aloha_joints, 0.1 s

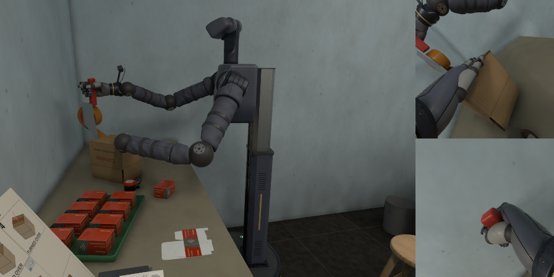R joints 64 14 -56 80 -1 -34 135, 747 55 1229, 49 87 -8, 87 -48 14, 0, tips 20 60 108, 20 40 77, 4 27 75, -8 25 75, -19 27 76. L joints 28 37 -29 87 104 -63 -70, 533 131 924, 12 -49 -87, -18 85 -50, 29, tips 56 -104 74, 27 -143 97, 4 -153 102, -17 -144 98, -40 -123 84. Torso joints 751. Base. Camera 254 1364 1320, -7 -97 -25, -100 7 1
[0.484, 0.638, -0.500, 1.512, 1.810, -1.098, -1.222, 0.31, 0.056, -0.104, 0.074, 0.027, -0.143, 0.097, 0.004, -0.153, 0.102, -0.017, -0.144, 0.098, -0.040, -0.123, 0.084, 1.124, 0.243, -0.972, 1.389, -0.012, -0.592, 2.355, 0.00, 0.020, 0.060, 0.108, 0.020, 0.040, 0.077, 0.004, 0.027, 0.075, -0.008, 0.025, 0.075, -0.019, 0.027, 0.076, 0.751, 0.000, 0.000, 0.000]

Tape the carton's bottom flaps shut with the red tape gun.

[0.494, 0.640, -0.522, 1.506, 1.778, -1.097, -1.196, 0.15, 0.055, -0.104, 0.074, 0.026, -0.137, 0.102, 0.004, -0.152, 0.105, -0.018, -0.142, 0.100, -0.040, -0.121, 0.086, 1.144, 0.238, -0.976, 1.399, 0.042, -0.651, 2.357, 0.00, 0.021, 0.077, 0.095, 0.019, 0.036, 0.071, 0.004, 0.026, 0.068, -0.008, 0.025, 0.072, -0.017, 0.025, 0.072, 0.751, 0.000, 0.000, 0.000]
